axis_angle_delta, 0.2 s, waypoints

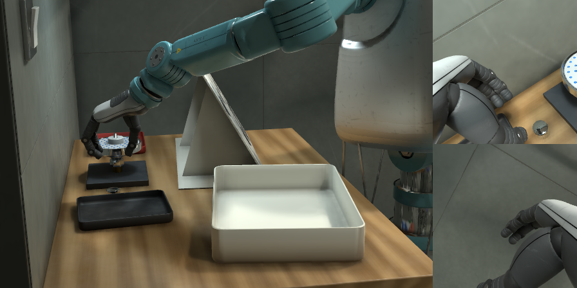R 401 -229 49, 54 1 -84, 78 -38 50, 70, tips 15 4 125, 21 89 125, 4 90 125. L 292 622 105, 27 -11 -95, -58 -81 -7, 42, tips 15 -18 124, 21 -75 125, 4 -75 125. Base. Camera -837 1308 465, 74 -62 -26, -65 -76 -2

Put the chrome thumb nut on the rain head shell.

right position: 0.0 0.0 0.0; rotation: 0.24 -0.94 -0.26 0.4; gripper: 7.0; thumb: 0.0 0.0 -0.1; index: 0.0 0.0 0.0; middle: 0.0 0.0 0.0
left position: -1.4 -0.3 -2.6; rotation: -0.27 -0.22 0.94 12.8; gripper: 4.2; thumb: 0.0 0.0 0.0; index: 0.0 0.0 0.0; middle: 0.0 0.0 0.0
base: 0.1 0.0 0.0
